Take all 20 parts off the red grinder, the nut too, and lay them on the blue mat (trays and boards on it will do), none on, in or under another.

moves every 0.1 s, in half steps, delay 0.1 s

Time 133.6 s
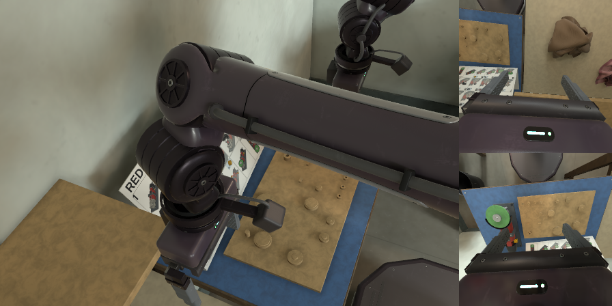C549 R545658404500600500457500410110e593537437 L480629310500600500457500410110e545548272

R505500505500514500500
R506502509500534500500
R505506513500558500500
R509510518500582500500e490528544
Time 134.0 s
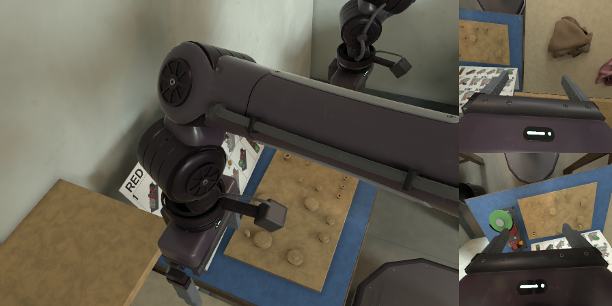C549 R546659406500600500436500423110e593538441 L481629310500600500457500410110e545548272

R510512522500596500500e490538558
R510512524500600502500
R512512524500600502500
R512512522500600500500
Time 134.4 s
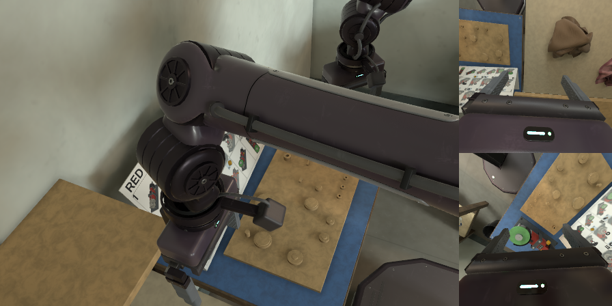C549 R547662411500600500401500487110e592545452 L480629310500600500457500410110e545548272

R512510522500602500500
R510510522500602500500e501524529
R510512522500600500500e500524525
R510512524500600500500e503526528
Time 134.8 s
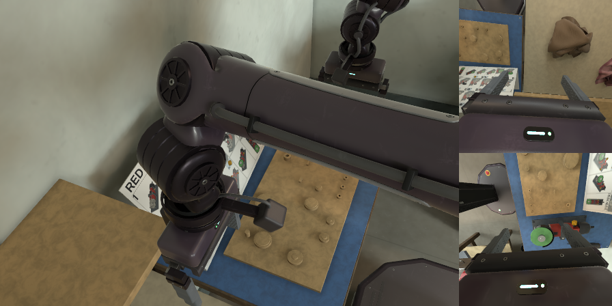C549 R549665415500600500420500561110e593551459 L481629310500600500457500410110e545548272

R512512524500602500500e503528530
R512512524500602500500e505526528
R510512522500602502500
R510512522502600500500
